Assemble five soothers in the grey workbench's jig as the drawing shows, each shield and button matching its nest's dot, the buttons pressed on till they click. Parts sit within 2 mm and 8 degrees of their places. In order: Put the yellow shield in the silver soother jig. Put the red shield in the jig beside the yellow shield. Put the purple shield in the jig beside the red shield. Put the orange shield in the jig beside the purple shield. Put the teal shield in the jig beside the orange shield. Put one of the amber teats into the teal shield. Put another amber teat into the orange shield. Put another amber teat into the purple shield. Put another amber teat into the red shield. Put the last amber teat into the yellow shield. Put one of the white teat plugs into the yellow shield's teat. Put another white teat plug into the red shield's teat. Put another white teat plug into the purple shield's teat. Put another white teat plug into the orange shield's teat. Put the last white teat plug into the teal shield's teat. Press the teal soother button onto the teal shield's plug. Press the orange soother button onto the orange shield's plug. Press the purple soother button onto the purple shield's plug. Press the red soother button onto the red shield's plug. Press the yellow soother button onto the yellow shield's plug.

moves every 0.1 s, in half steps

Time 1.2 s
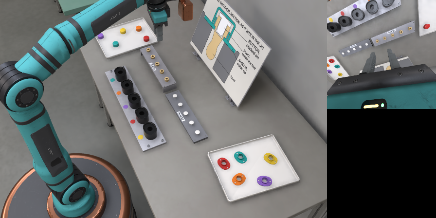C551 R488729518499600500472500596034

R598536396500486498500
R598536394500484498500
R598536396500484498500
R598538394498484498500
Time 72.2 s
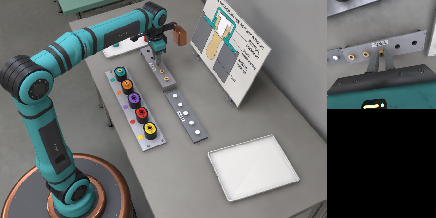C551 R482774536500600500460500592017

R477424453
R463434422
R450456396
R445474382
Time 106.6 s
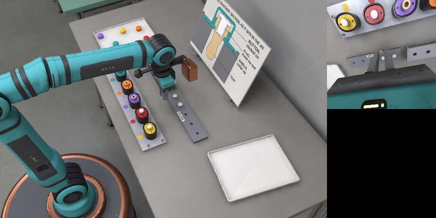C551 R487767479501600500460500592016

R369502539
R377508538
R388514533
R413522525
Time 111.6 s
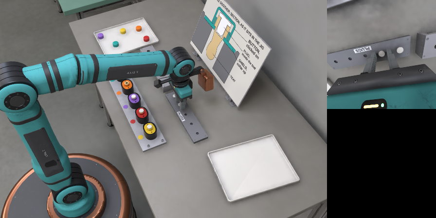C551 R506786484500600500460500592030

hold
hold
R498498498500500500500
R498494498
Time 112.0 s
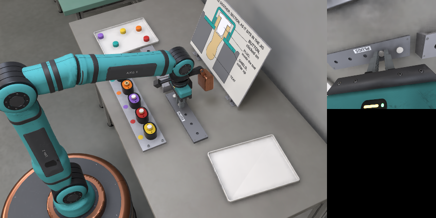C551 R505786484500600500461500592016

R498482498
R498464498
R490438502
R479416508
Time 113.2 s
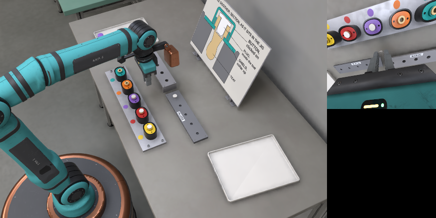C551 R471767499501600499461501592016

R374508552
R387516546
R413524535
R441528523
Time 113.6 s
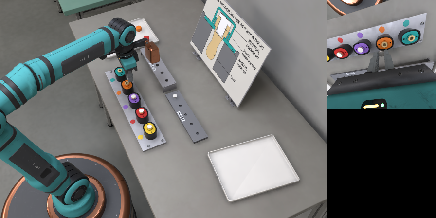C551 R454769506501600499460501592016

R468522512
hold
R492504501
hold
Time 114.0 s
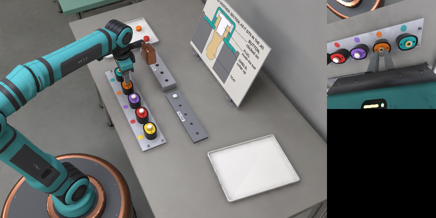C551 R451772507500600500461500592016

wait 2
R498500500
R498506500
R498510500
R498512498
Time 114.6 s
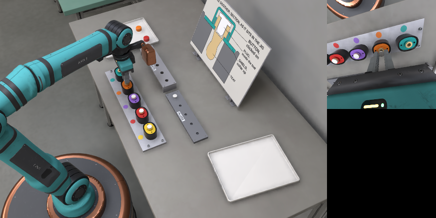C551 R451773507500600500461500592016

R498512498
R498514498
R498514500
R498514500
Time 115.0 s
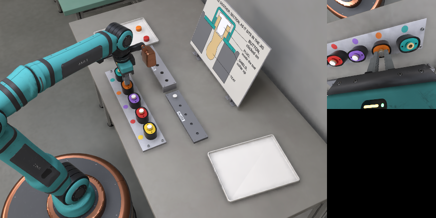C551 R451775507500600500461500592016

R498512498
hold
hold
hold
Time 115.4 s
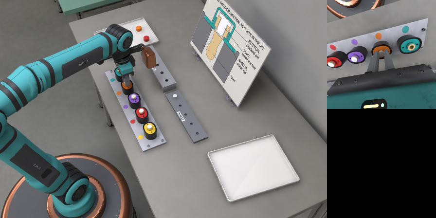C551 R451776507500600500461500592016

R498500500500500500514
hold
hold
hold
R500492498
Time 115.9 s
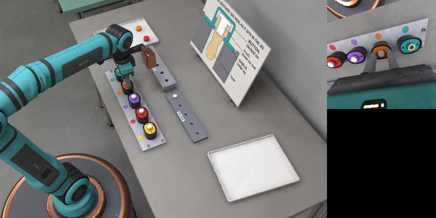C551 R451777507500600500461500592030

R506476497
R521462494
R552460486
R585468478
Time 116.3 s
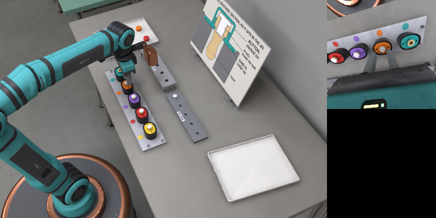C551 R453773506500600500460500592030

R612478471
R626488468
R632494465
R634500465
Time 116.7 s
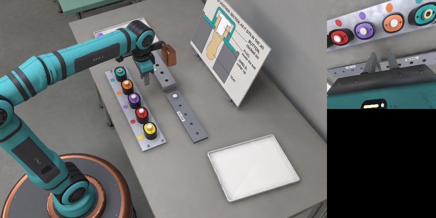C551 R471770502500600500461500592030

R634510465
R626526468
R607548472
R579562479
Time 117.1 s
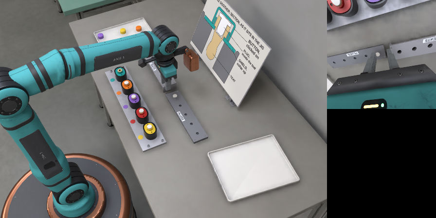C551 R494773497499600500461499592030

R548564487
R525558491
R509544496
R502530498
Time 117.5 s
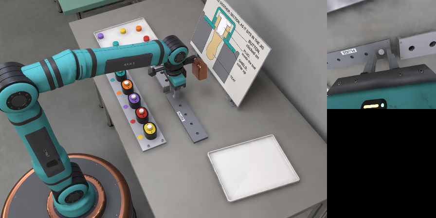C551 R500783495500600500461500592030

R500518498
hold
hold
hold
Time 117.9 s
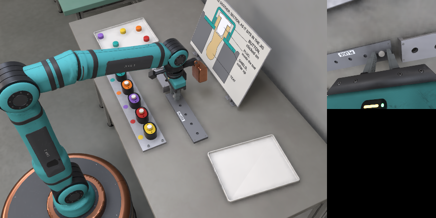C551 R500786495500600500461500592030

R498496500500500500470
hold
hold
R500498498
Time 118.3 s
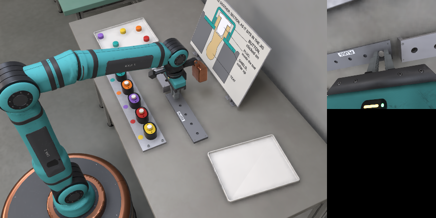C551 R500786495500600500461500592016

hold
R500488498
R498472498
R494448501
R489428504
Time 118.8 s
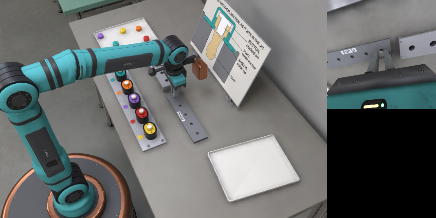C551 R500781495500600500461500592016

R466416515
R440414530
R412430543
R394452555
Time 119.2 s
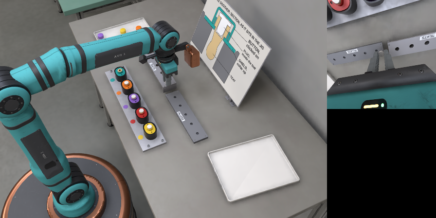C551 R491768500501600500461501592016

R383474559
R377488562
R375496562
R376498564
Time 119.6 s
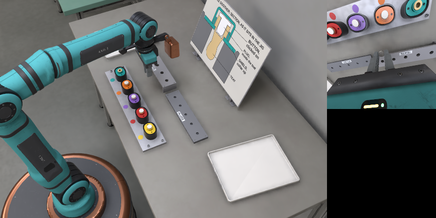C551 R472766510501600499460501592016

R376502564
R376502564
R383508561
R394514555
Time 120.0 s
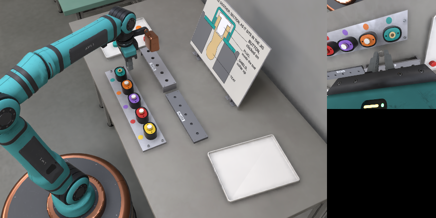C551 R453767520501600499460501592016

R416522542502500502500
R440526530
R465522517
hold
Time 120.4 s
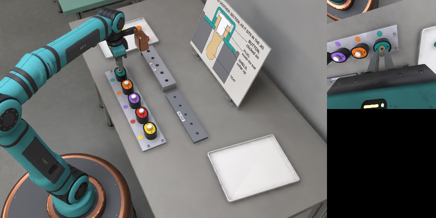C551 R444771525500600500460500592016

R492506501
hold
hold
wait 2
R498504498
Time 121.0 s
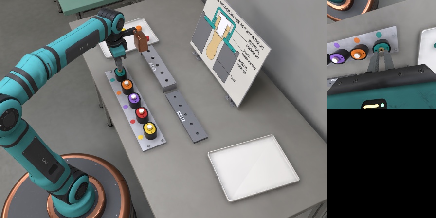C551 R443772526500600500460500592016

R498508498
R498512498
R498512498
R498514498
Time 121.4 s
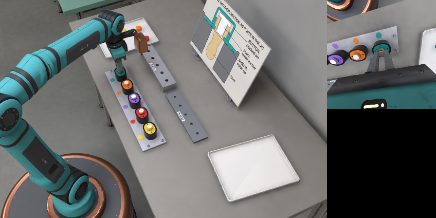C551 R443774526500600500460500592016

R498514498
R498514498
R498512498
R498508498
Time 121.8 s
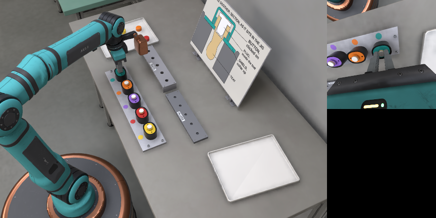C551 R443776526500600500460500592016

hold
hold
R500500500500500500524
hold
